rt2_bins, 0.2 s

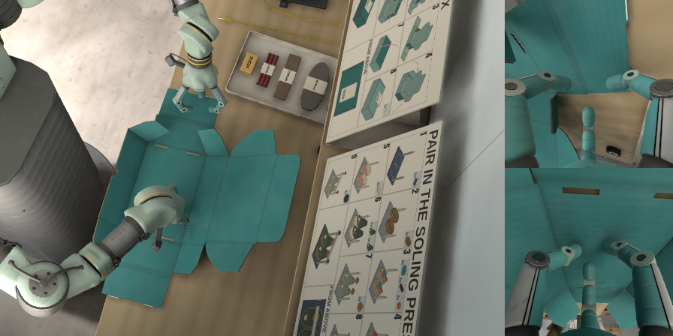R 510 8 25, -5 29 -96, -93 34 15, 29, tips 0 -20 147, 24 16 149, -16 10 147. L 484 285 41, 12 -34 -93, -30 88 -36, 49, tips 0 33 134, 28 -16 133, -28 -16 133. Base. Camera 804 -391 1593, -8 34 -94, 94 33 4

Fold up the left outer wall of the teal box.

0 130 128 127 128 127 123 201 128 128 128 126 127 128 128 128 128 91 127 130 117 123 128 167 128 128 128 128 128 128 128 128 128 128 128 128
